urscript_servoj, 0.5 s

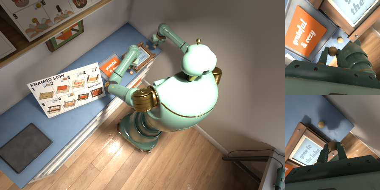R joints 62 22 -52 65 90 -116 81, 577 -212 869, 0 0 -100, -21 -98 0, 27. L joints 44 18 -50 101 97 -141 70, 438 100 870, 0 -1 -100, -65 -76 1, 27. Torso joints 348. Base. Camera -117 531 1986, 24 -36 -90, -39 -89 24
servoj([1.0755, 0.3825, -0.9021, 1.1291, 1.5717, -2.0311, 1.4190]) # right
rq_move(193) # right
servoj([0.7744, 0.3200, -0.8688, 1.7567, 1.6958, -2.4657, 1.2164]) # left
rq_move(193) # left
set_torso([0.348])
set_base([0.000, 0.000, 0.0000])

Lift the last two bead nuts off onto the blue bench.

servoj([1.0644, 0.3324, -0.8952, 0.9851, 1.4611, -1.9043, 2.1344]) # right
rq_move(255) # right
servoj([0.6773, 0.3614, -0.8903, 1.8147, 1.5714, -2.3679, 0.7674]) # left
rq_move(255) # left
set_base([0.000, 0.000, 0.0002])
